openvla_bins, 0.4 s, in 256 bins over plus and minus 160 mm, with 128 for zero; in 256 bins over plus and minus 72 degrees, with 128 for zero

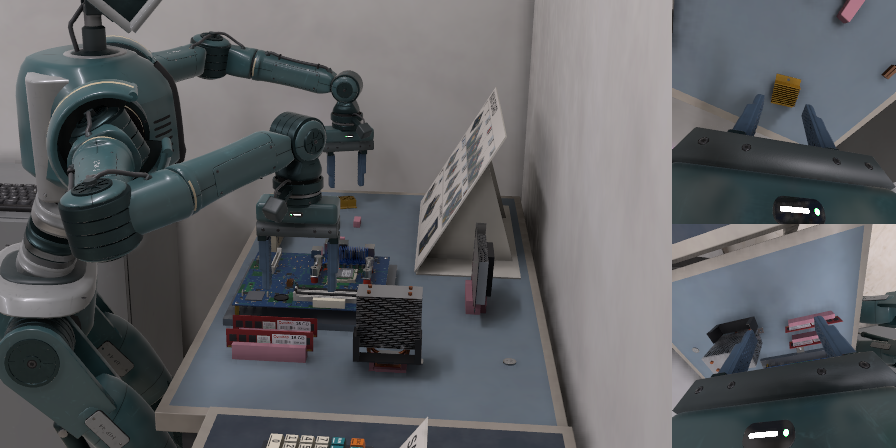R -52 80 1448, 0 94 33, -99 -4 10, 81. L 22 -94 2247, 0 94 34, -98 7 -20, 54. Base. Camera 708, 0 -94 -33

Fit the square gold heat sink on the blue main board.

128 128 128 128 128 128 187 128 138 130 128 129 128 125 128 128 128
